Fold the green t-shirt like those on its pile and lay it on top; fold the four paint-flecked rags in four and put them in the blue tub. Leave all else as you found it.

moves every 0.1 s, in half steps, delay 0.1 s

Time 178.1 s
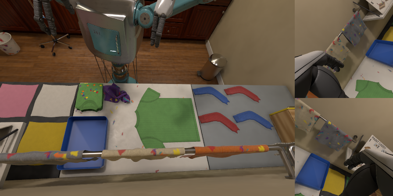C563 R441571357500600500473500404096t515488623i521606624m504606625e388548415 L521575357500600500527500596096t515512623i521394624m504394625e576564420

hold
B500503501
B500510504
B499519509
B498529513
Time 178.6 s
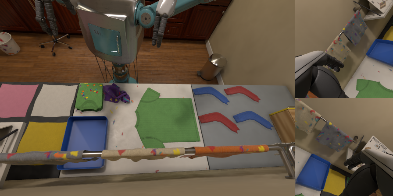C563 R445571356500600500474500403096t515488623i521606624m504606625e392548413 L526575357500600500526500597096t515512623i521394624m504394625e580564421

B498539517
B497547521
B497553524
B496559526
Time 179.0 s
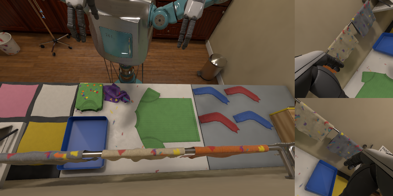C563 R472571351500600500480500402096t515488623i521606624m504606625e414548405 L552575357500600500520500598096t515512623i521394624m504394625e602564424

B496563528
B496566529
B496567530
B495567530
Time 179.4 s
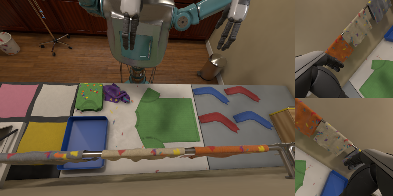C563 R510571347500600500489500401096t515488623i521606624m504606625e448548395 L589575360500600500511500599096t515512623i521394624m504394625e632564431

B495565529
B496563528
B496559526
B497553524
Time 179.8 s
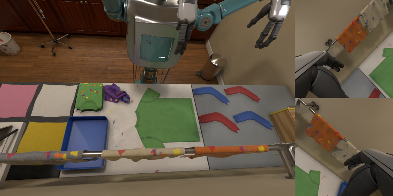C563 R547571346500600500497500400096t515488623i521606624m504606625e481548389 L625575366500600500503500600096t515512623i521394624m504394625e661564441

B497546521
B498538517
B498529513
B499520509
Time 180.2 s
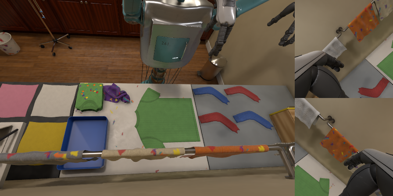C563 R570571347500600500503500400096t515488623i521606624m504606625e501548387 L647575372500600500497500600096t515512623i521394624m504394625e679564449

B500511505
hold
hold
hold
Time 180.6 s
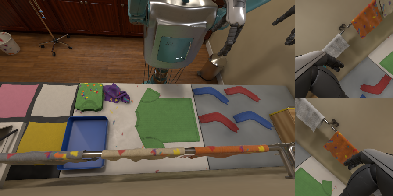C563 R573571347500600500504500400096t515488623i521606624m504606625e505548387 L650575372500600500496500600096t515512623i521394624m504394625e682564450

hold
hold
hold
hold
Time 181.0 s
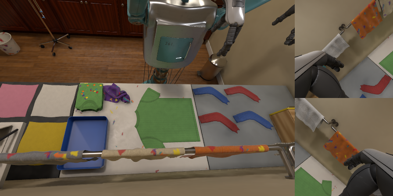C563 R573571348500600500504500400096t515488623i521606624m504606625e504548387 L650575372500600500496500600096t515512623i521394624m504394625e682564450

hold
hold
hold
R502502500
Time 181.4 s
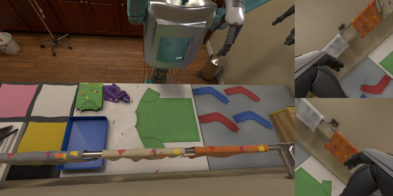C563 R573571348500600500504500400096t515488623i521606624m504606625e505548387 L650575372500600500496500600096t515512623i521394624m504394625e682564450

R506504498502498496500
R512508498502494492500
R520510497504492490500
R528514497506490486500e496510490
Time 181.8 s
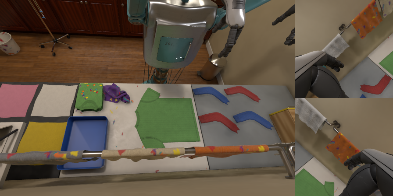C563 R576573347504600502507502400096t515488623i521606624m504606625e504549385 L650575372500600500496500600096t515512623i521394624m504394625e682564450

R536516497507486480500e494512486
R542518497509484476500e491516482
R546518500511484472500e491520478
R552518502513482468500e491524476
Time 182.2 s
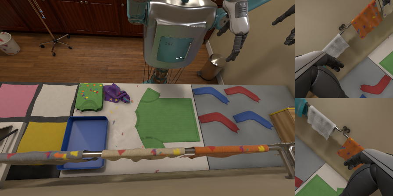C563 R585576347520598509518506402096t515488623i521606624m504606625e503553382 L650575372500600500496500600096t515512623i521394624m504394625e682564450

R556516504515482464500e489528474
R560512506515480460500e487532472
R562506510518480455500e485536469
R562498514522482451500e485542467
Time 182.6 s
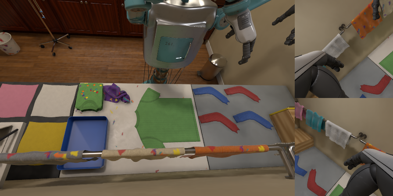C563 R598578349543587525534509407096t515488623i521606624m504606625e501559376 L650575372500600500496500600096t515512623i521394624m504394625e682564450

R558490512524484447500e483544467
R554480512526486441500e481546469
R546472510528488437500e481550469
R540466507534492435500e483560467
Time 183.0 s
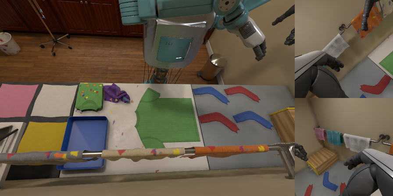C563 R611574353570557544548509413096t515488623i521606624m504606625e498568369 L650575372500600500496500600096t515512623i521394624m504394625e682564450

R536466507548494432500e489570466
R534476513572494432500e499592462
R529492521598492437500e511606462
R525506527616488446500e519618469
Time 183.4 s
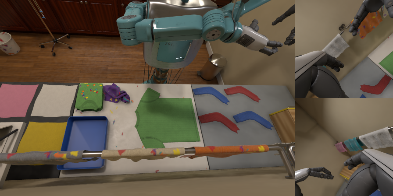C563 R618566356580493559559525423096t515488623i521606624m504606625e497586362 L650575372500600500496500600096t515512623i521394624m504394625e682564450

R517512525626484452500e523620479
R506514514630480454500
R494514500634476454500
R484524487636474454500
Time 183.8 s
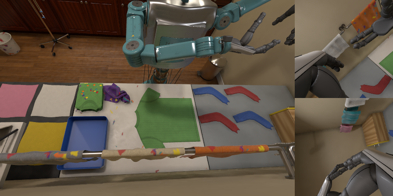C563 R619566358563430535578552465096t515488623i521606624m504606625e501604359 L650575372500600500496500600096t515512623i521394624m504394625e682564450

R479530477634472454500e529628523
R479542475628472454500e533620535
R483548481618472454500e540618547
R486556486612472456500e546616560
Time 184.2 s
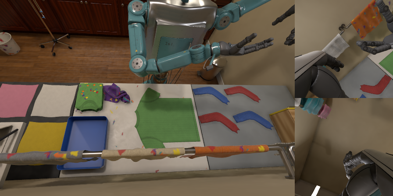C563 R614572351535413464593527525096t515488623i521606624m504606625e507631363 L650575372500600500496500600096t515512623i521394624m504394625e682564450

R481564479612474452500e544608569
R461578465622476446500e528596573
R441594454626478442500e502582568
R431606454620482442500e482566557
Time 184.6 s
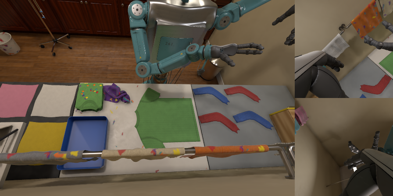C563 R605592342522469408581454535096t515488623i521606624m504606625e514657380 L650575373500600500496500600096t515512623i521394624m504394625e682564450

R425614460614490444500e470556551
R419624467610500444500e464552553
R409646475608512446500e460554563
R396664485604526453500e456554573
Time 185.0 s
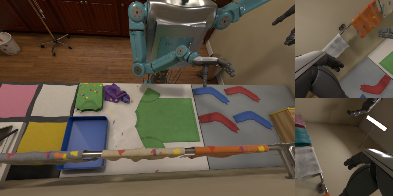C563 R588621335525537410552417481096t515488623i521606624m504606625e507668392 L650575372500600500496500600096t515512623i521394624m504394625e682564450

R390672498593536467500e457550581
R391668514579542481500e463544583
R397658531570542490500e467536581
R403642543562540494500e469526577
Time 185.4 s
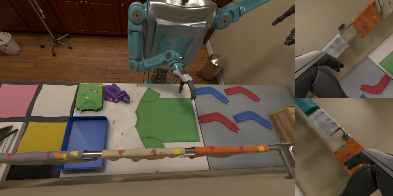C563 R566657338515579441524439425096t515488623i521606624m504606625e498678409 L650575372500600500496500600096t515512623i521394624m504394625e682564450

R408626555556538498500e472520573
R416610561552536500500e474514567
R424594564546534502500e478510559
R432580564540530501500e480506553
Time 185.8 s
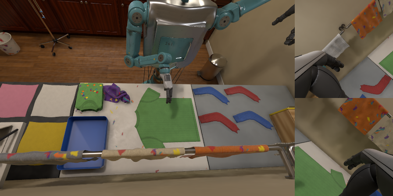C563 R550679350507595468503468405096t515488623i521606624m504606625e493681420 L650575372500600500496500600096t515512623i521394624m504394625e682564450

R440566562534528503500e480504547
R450552556530524503500e485500540
R458540549524520503500e489500534
R467532541520516503500e491500528
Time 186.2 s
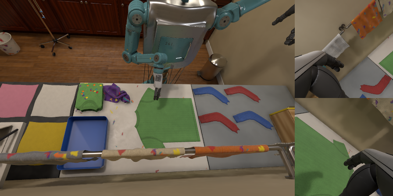C563 R536693365502600492483493402096t515488623i521606624m504606625e488681433 L650575372500600500496500600096t515512623i521394624m504394625e682564450

R475522531514512502500e493500520
R485514520510508502500e496498512
R492508510e498500506
hold
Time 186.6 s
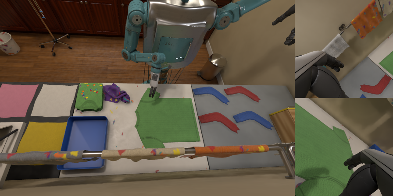C563 R533697370500600500477500403096t515488623i521606624m504606625e487681436 L650575372500600500496500600096t515512623i521394624m504394625e682564450

R500500500
hold
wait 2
L502502498
L510508496
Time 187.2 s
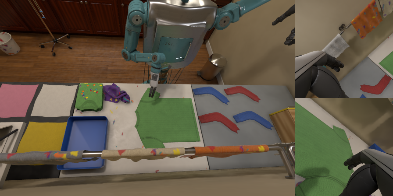C563 R533697370500600500477500403096t515488623i521606624m504606625e487681436 L650575372500600500496500600096t515512623i521394624m504394625e682564450

L520518493502500502500
L530530487504500504500
L539544481504500504500
L545556477506500504500
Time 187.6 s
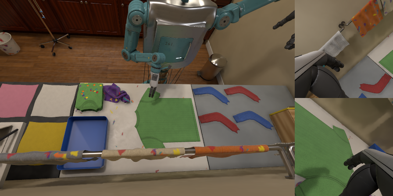C563 R533697370500600500477500403096t515488623i521606624m504606625e487681436 L655581370498600502496498600096t515512623i521394624m504394625e686569448

L549570474508502504500
L549586472508502506500
L545604467510504506500
L537618467512508506500e529594461
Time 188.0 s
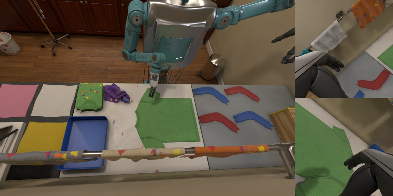C563 R533697370500600500477500403096t515488623i521606624m504606625e487681436 L665598364493599508498492600096t515512623i521394624m504394625e692584443

L525630465514510504500e523604455
L511640464514512504500
L497644466512512502500e505612458
L485640463508510498500e495620456
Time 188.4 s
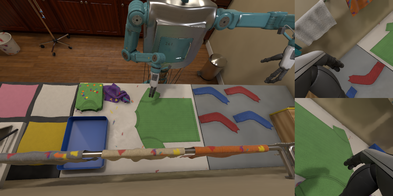C563 R533697370500600500477500403096t515488623i521606624m504606625e487681436 L668627357491598519507482598096t515512623i521394624m504394625e696606434

L473630459504506494500e484622451
L465620457500500492500e472618451
L455606457496498492500e460614453
L445596458494496492500e449608454
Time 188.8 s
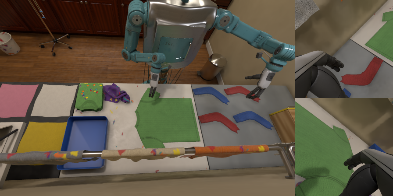C563 R533697370500600500477500403096t515488623i521606624m504606625e487681436 L661653349495598520508480598096t515512623i521394624m504394625e690631424

L435584460492496492500e441600456
L429570462490496492500e435592460
L425556466490496494500e429584464
L423544469488494496500e427574468
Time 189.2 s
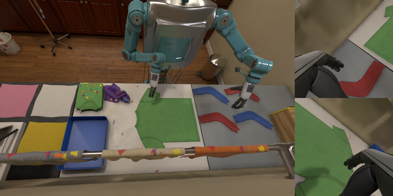C563 R533697370500600500477500403096t515488623i521606624m504606625e487681436 L647668341500599514504486599096t515512623i521394624m504394625e677651415

L423532473488494496500e427564472
L425522478488496498500e429554476
L431512482488496500500e433544480
L438508486490494500500e438536484
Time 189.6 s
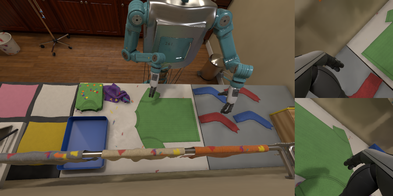C563 R533697370500600500477500403096t515488623i521606624m504606625e487681436 L632673335501600506501494600096t515512623i521394624m504394625e662662410

L448502488492494500500e448528486
L458500491494496502500e458520489
L470498495494498502500e468516493
L480498497496498500500e478510497
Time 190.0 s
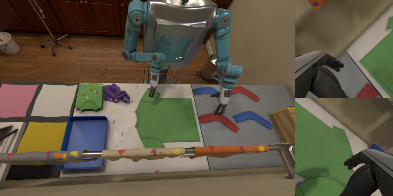C563 R533697370500600500477500403096t515488623i521606624m504606625e487681436 L622673333500600501497499600096t515512623i521394624m504394625e653667407

hold
hold
hold
hold
Rt500502501i500498501m500497500 L498502502t500498501i500502501m500503500
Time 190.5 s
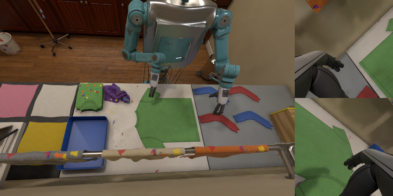C563 R533697370500600500477500403096t515488623i521606624m504606625e487681436 L621673333500600500497500600096t515512623i521394624m504394625e651668407

R500502502t500508501i500492501m500492500 L498506504t500492501i500508501m500508500
R500506504t500511501i500489501m500488500 L496514510t500489501i500511501m500512500
R500508504t500512500i500487500m500488500 L494520514t500488500i500513500m500512500
R500510506t500512500i500489500m500488500 L491526520t500488500i500511500m500512500
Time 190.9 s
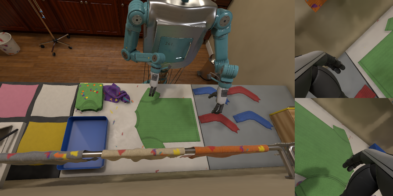C563 R533698371500600500477500403081t515499624i521594625m504595625e487681437 L620676335500600500497500600080t515501624i521406626m504405625e651669409

R500514508t500512500i500489500m500488500 L489530524t500488500i500511500m500512500
R500516510t500514500i500488500m500488500 L489536526t500486500i500512500m500512500
R502516508t500513500i500488500m500488500 L487540530t500487500i500511500m500512500
R502518508t500511500i500488500m500488500 L487542532t500489500i500512500m500512500
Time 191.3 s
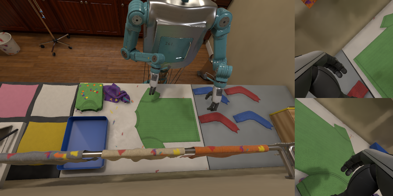C563 R533701372500600500477500403051t515514624i521579625m504580625e485681439 L618683340500600500497500600051t515486624i521421625m504420625e651672417

R500520510t500509500i500495500m500493500 L485544534t500491500i500505500m500507500
R500520512t500502500i500495500m500495500 L485548534t500498500i500506500m500505500
R500520512t500502500i500497500m500497500 L485548536t500498500m500503500
R500520512m500499500 L485548536500500502500t500498500m500502500
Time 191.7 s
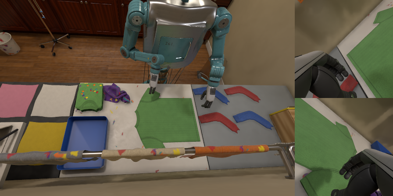C563 R533705374500600500477500403036t515521624i521572626m504572625e484680442 L615693347500600500497500600036t515479624i521429626m504428625e651675427

R500520512t501513498i500491498m500495499 L485548536t501487497i500509498m500505499
R502520510t500502500i500498500m500499500 L485548536t500499500i500502500m500501500
R500520510t500510498i500494499m500495499 L485546536t500501500i500498500
R500518508t499495501i500504501m500501501 L485544534
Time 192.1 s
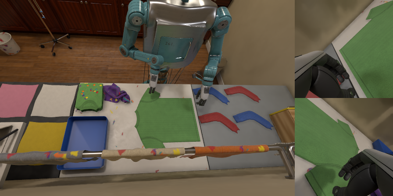C563 R533709377500600500477500403026t516527624i521567625m504569625e482679445 L612702355500600500497500600028t516475624i521432625m504431625e650676437

R500516508 L487542530m500499500
R500516508 L487538528
R500514508i500502500m500501500 L489534526
R500512506 L491528522
